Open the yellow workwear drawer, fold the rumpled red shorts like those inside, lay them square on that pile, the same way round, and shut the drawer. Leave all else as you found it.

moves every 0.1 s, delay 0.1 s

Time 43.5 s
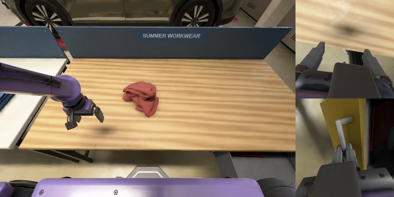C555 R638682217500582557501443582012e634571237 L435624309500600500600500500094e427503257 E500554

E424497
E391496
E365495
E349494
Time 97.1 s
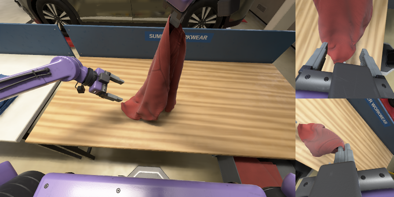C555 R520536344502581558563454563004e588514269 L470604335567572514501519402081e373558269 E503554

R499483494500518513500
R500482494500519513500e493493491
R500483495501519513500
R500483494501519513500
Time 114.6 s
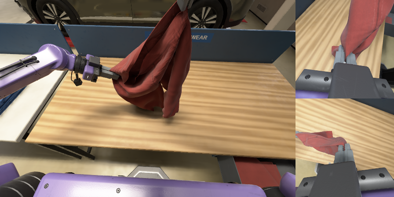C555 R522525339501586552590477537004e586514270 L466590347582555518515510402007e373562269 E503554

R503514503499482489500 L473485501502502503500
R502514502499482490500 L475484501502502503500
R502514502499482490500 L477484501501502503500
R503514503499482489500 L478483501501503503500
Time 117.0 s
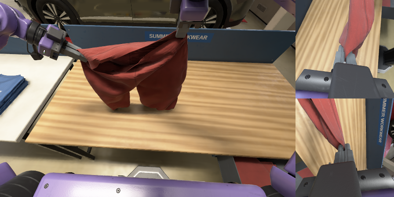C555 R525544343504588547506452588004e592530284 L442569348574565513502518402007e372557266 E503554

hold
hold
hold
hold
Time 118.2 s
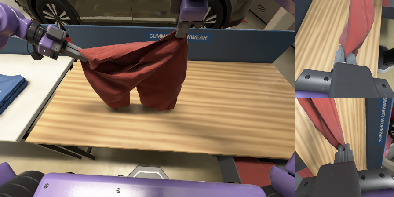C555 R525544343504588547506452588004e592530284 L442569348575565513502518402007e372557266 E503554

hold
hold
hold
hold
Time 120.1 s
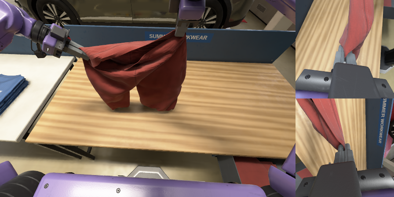C555 R526545348504589546506454588004e591531286 L443570354575565513502518402007e374556270 E503554

R502511529498500500500 L501509531
R502512527498500500500 L501510530
R502514526498500500500 L501512529501501500500
R501516524498500500500 L502514527504504501500
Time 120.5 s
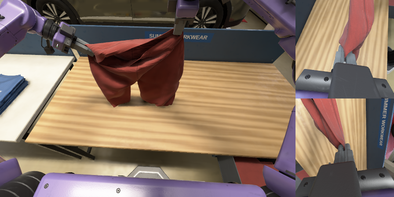C555 R526550359504590543507457590004e586535291 L443574365575565513501517402007e380553278 E503554

R502518522498500500500 L502515525507508502500
R501522517498500500500e495515510 L501518520508510502500
R501524511498500500500 L501520514509511503500
R501529504498500500500 L500524507509511503500e506512511
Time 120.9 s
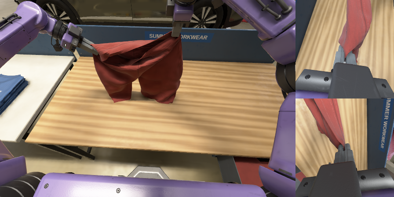C555 R527556367504592540507460591004e583539294 L444579374574566511493523403007e386554286 E503554

R500532498497500500500 L500526501509512503500
R500535490497500500500 L499530495509511503500
R499537484497500500500 L499532489509511502500
R499539478497500500500e519517499 L499535483509511503500
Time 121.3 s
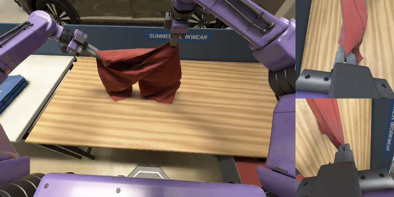C555 R527567367504593537507463592004e585544296 L444588375573568507479533408007e387558289 E503554

R499542473497500500500 L499535478509512503500
R499542469497500500500 L498536474509512503500
R499542466497500500500 L498537472509512503500
R498541463496500500500e519513494 L498536470509512503500
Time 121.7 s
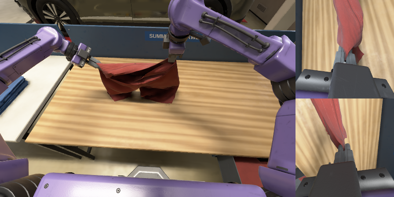C555 R526582359504594535507465593004e593550295 L444601369572569505465542416007e382562285 E503554

R498540462496500500500e517515495 L498534469509512503500
R498537462496500500500e515513495 L498532470508512503500
R498536462e513512495 L498531471508512502500
R499533463497500500500e512510495 L498529473508512503500
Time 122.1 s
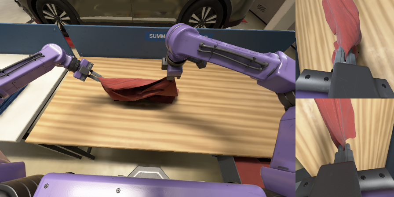C555 R525596346503595531507468595004e599555293 L443614358570572502452549427007e377566278 E503554

R498532463496500500500e510510496 L498528473509512503500
R498529464e508510497 L499525474509512503500
R498530465496500500500e508509497 L499523474509512503500
R498529466e505509498 L499521476509511503500
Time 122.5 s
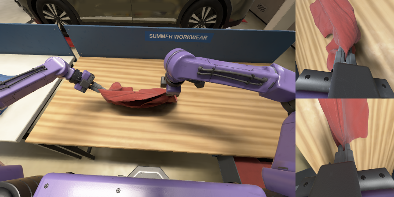C555 R525608333503596528507472596004e603558291 L443624349567574500440554441007e373569272 E503554

R499529467497500500500 L498519476508511503500
R499529468497500500500 L498517476508512503500
R499529470496500500500 L498515476508512503500
R498530471e502513501 L499513477509512503500
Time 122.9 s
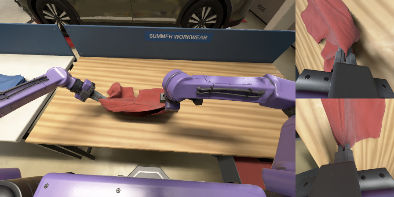C555 R524618321503597525507475596004e605562291 L442631340565576499431558456007e371571267 E503554

R498530472497499500500e500517502 L499512477509512502500
R499529473497499500500 L499511477509512502500
R499526476497500500500 L498510479508511503500
R500519483 L499507486505508502500
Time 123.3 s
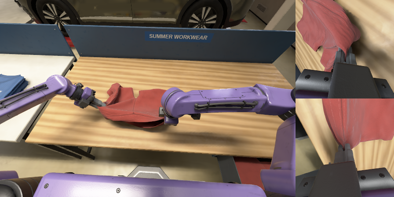C555 R523630311503598522507478597004e605567291 L442636332562578498424559473007e369572261 E503554

hold
R500502498499500500500 L500500498
L500500500500500500500
hold
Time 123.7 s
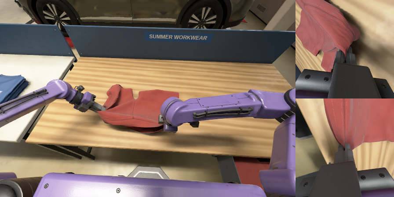C555 R523635307503598520507480598004e605569291 L441638329561580497421559481007e368573259 E503554

L500499500
hold
hold
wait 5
R500504500 L499507499499501502500e501503503
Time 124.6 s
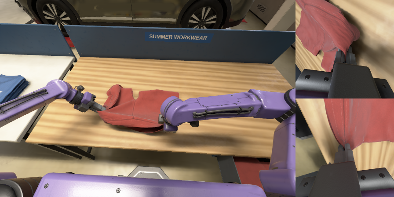C555 R523635307502598520507480598004e605569291 L441638329560580498422559481007e368573259 E503554

R500508499 L499513499498502503500e503504508
R501512499 L499520499497503504500e504505512
R501513500 L500521500497503504500
R501514500 L501522502497503505500
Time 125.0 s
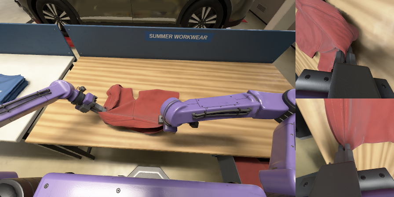C555 R523637307503598520507480598004e605570291 L441642328558582494419556482007e369573261 E503554

R500514500 L503521505497503505500
R500513501 L505519510497503505500
R500512502 L508517514497503504500
R500511503 L511513519497503504500
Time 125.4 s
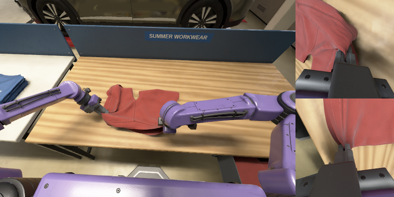C555 R523641307503598520507480598004e604573292 L442649330553584490416551483007e372574268 E503554

R501510503 L513509522497503505500
R501508503 L515505523497503505500
R501506503 L515503524497503505500
R500504503 L515501523498503504500
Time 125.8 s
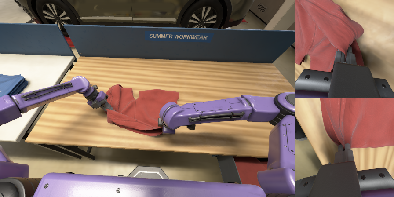C555 R523645308503598520507480598004e604575292 L446653337548586484412546484007e378574280 E503554

R500503502 L514500522498503504500
R500502502 L513499520498503504500
L513499518497502505500e522501522
Re500504499 L512498516497502505500e520502519
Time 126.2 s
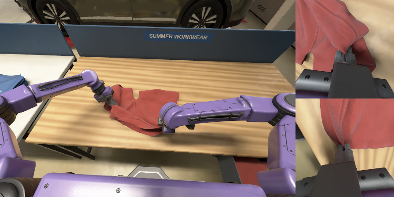C555 R523646309503598520507480598004e604576292 L452653346542588479409540486007e386574290 E503554

R500500501 L510498513498502505500
L506499509499502503500
hold
hold
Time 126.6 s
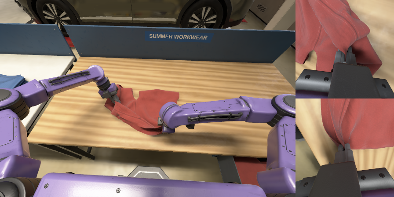C555 R523646310502598520507480598004e604577292 L455653350537590475407535487007e393574296 E503554

hold
L500500500500500500528
hold
hold
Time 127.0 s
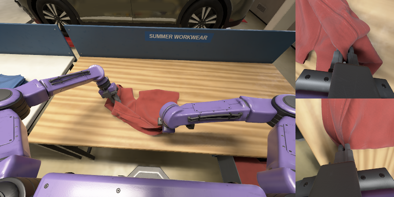C555 R523646310503598520507480598004e604577292 L455653350537590475407535487030e393574297 E503554

hold
L500500499500500500505
L499496501
L496489503500500500505
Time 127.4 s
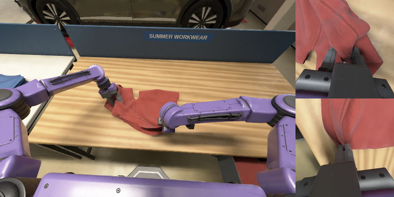C555 R523646310503598520507480598004e604577292 L455653350537590475407535487040e393574297 E503554

L492479506
L488471508500500500525
L485468507501498500500
L483470503503494499500
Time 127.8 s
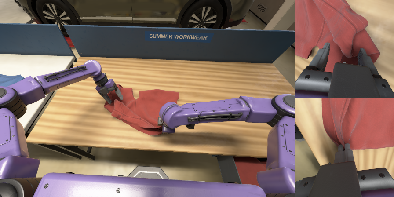C555 R523646310503598520507480598004e604577292 L452645352537590475407535487070e392572296 E503554

L480475496504491499500
L476479489505489499500
L473486483505489499500
L472492478505488499500
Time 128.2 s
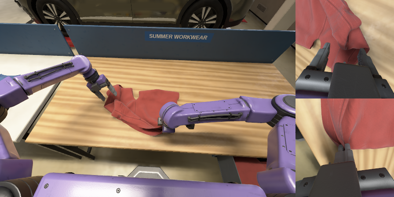C555 R523646309502598520507480598004e604577292 L445637351540590484409537479070e385568289 E503554

L474498477505489499500
L476500477505489499500
L483502483504492499500
L490501490502495499500
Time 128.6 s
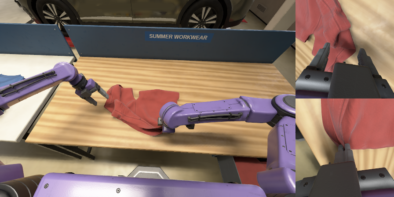C555 R523646310503598520507480598004e604577292 L436636343543590496413540469070e375568274 E503554

hold
hold
hold
L501501500500499501490
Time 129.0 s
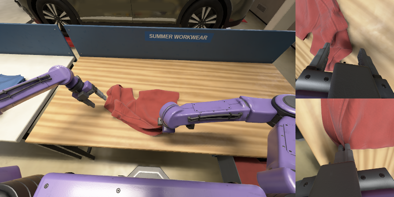C555 R523646309503598520507480598004e604577292 L434636341544590499415541467070e372569269 E503554

L502502498497494501500
L504503496494488501500
L506504495492483500500
L507504495491482500500
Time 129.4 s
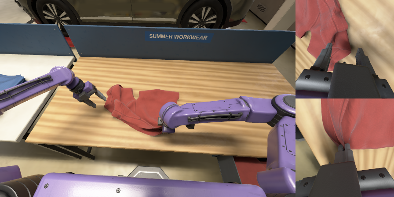C555 R523646310503598520507480598004e604577292 L435637341543590498418538458060e372569270 E503554

L507505494491482500500
L508505494491482501500
L508506494492482501500
L508506494491482501500e500503501
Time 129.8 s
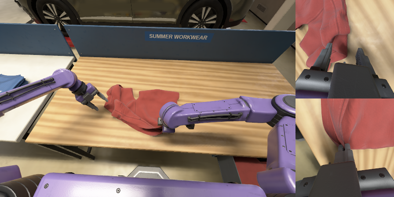C555 R523646310503598520507480598004e604577292 L437638339543590498429532437060e372568270 E503554

L508507493491482500500
L508507494491481500500
L508507494492481500500
L508507495491482501500
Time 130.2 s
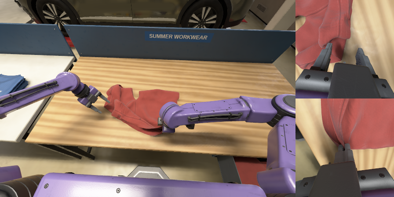C555 R523646310503598520507480598004e604577292 L440641337543590498446524419060e372569270 E503554

L508508495491482501500
L507508496491482501500
L507508496492482500500
L506508496492482500500
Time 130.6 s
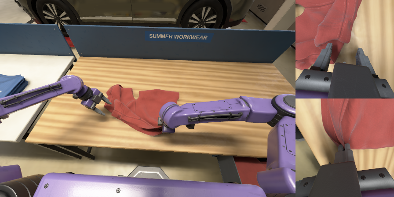C555 R523646310503598520507480598004e604577292 L442643335542591498463515408060e373569271 E503554

L505507497491482500500
L505508498492483500500
L507512499494488500500
L509517500
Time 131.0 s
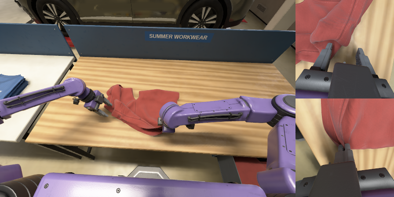C555 R523646310503598520507480598004e604577292 L445646334543590498486504401060e373569272 E503554

L509520499
L509521499
L510520499
L510519499
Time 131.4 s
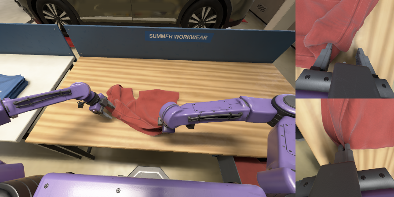C555 R523646309503598520507480598004e604577292 L448653334543590497489502401060e375569276 E503554

L507513500
L503507500
hold
hold
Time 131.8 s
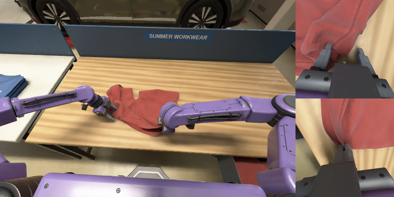C555 R523646310503598520507480598004e604577292 L450658334543590498489502401060e377570279 E503554

hold
L500500501500500505490e502502504
L501500501500500509480e505499508
L501500501501500512500
L501500501501500511490
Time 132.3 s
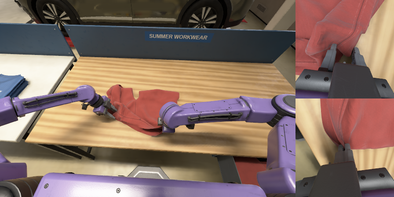C555 R523646310503598520507480598004e604577292 L450658334538592498489502401040e378571280 E503554

L501500501501500508500
L500500502500500504490
R500500500 L500500502
L500500502500500500490
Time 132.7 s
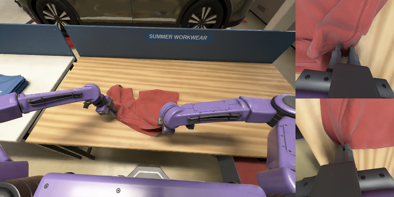C555 R523647310503598520507480598004e604577292 L450658334529596499489502401021e380569283 E503554

L501500501500500500490
L501500501
L501500501500500500495
L500500500500500500495
